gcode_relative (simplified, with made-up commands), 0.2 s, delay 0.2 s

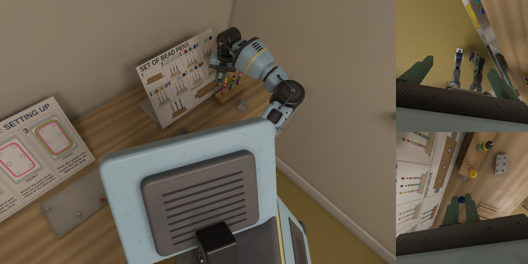R 97 -744 950, 1 1 -100, -99 11 -1, 14. L 340 135 1044, 0 0 -100, 0 -100 0, 110. Base. Camera 217 66 1741, -4 -55 -83, -100 -5 8

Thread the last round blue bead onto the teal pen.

T1 G91 G1 X-27.1 Y-23.9 Z3.5 A0.1 B0.0 C-2.2 S0.0
